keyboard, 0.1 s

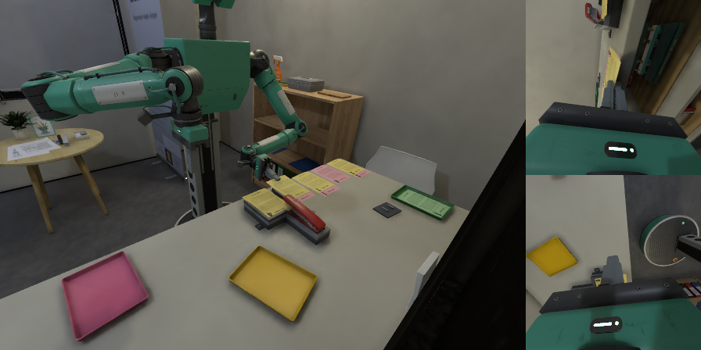R -172 291 549, 0 100 0, -64 0 77, 0. L 76 493 850, 62 17 -76, -11 99 13, 2. Base. Camera 1361, 2 49 87, 100 -4 0

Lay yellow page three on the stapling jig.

L> a1 r6 x2
